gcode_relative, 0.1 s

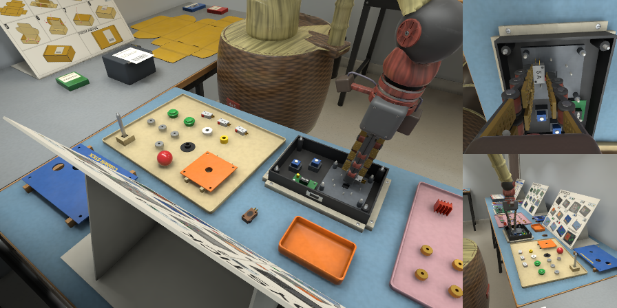R 307 464 42, 3 -10 -99, 98 20 1, 18. Camera 764 599 457, -51 -55 -66, -72 69 -1

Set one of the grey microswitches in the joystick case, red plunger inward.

G91 G1 X0.0 Y0.0 Z0.0 A0.0 B0.0 C0.0 S10.0
